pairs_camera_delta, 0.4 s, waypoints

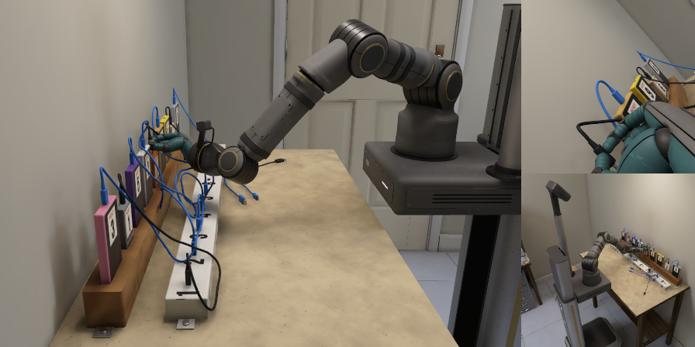R -235 -65 1015, -100 -1 -4, -4 -35 94, 0, tips 15 30 90, 16 45 92, 6 38 53. Base. Camera 1243, 1 -95 -33

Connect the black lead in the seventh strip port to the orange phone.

position x=+0 y=+6 z=+2 thumb thumb_x=+1 thumb_y=+8 thumb_z=-4 index index_x=+1 index_y=-7 index_z=-4 middle middle_x=+0 middle_y=-1 middle_z=+0 | base forward=+0 left=+0 turn_left=+0.0
